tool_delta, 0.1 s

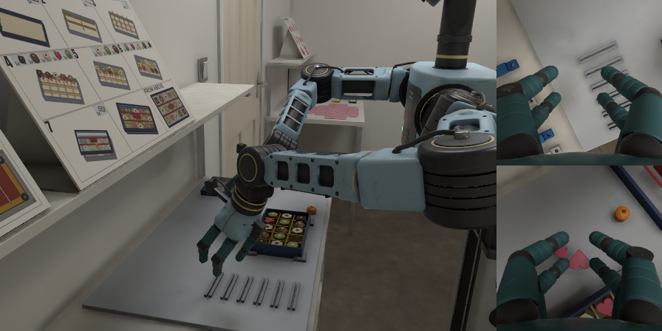R -27 451 1082, -46 76 45, 70 0 71, 22, tips 19 -19 131, 19 19 131, -19 21 131, -19 -20 131. L -45 421 717, -33 91 27, 62 -1 79, 48, tips 19 32 131, 19 -32 131, -19 -32 131, -19 32 131. Base. Camera 1364, 0 32 95, 100 -1 0

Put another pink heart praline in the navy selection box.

R484504487484500518500t500500499i500500500m500495498r500506498 L500500500500500500501i500499500m500500499r500500499 B500500500
